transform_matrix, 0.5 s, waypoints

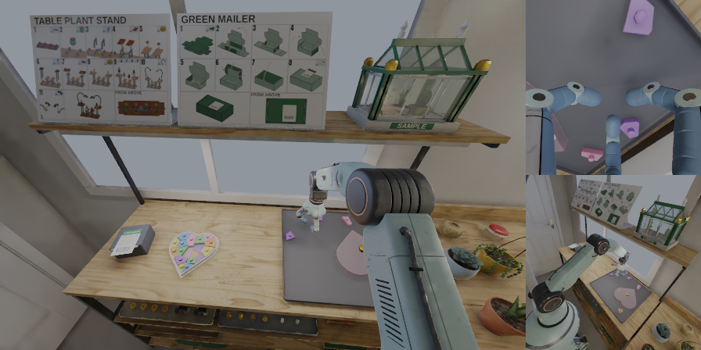R 593 30 72, -1 0 -100, 99 12 -1, 32, tips 0 -24 132, 21 12 132, -21 12 132. Base. Camera 57 216 722, 81 5 -58, 6 -100 0
matrix: -0.120 0.993 -0.008 0.593 0.993 0.120 -0.002 0.030 -0.001 -0.008 -1.000 0.072; gripper: 0.032; thumb: 0.000 -0.024 0.132; index: 0.021 0.012 0.132; middle: -0.021 0.012 0.132
base: 0.000 0.000 0.000

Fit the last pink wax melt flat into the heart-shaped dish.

matrix: -0.310 0.951 0.000 0.668 0.951 0.310 -0.008 -0.159 -0.008 -0.003 -1.000 0.060
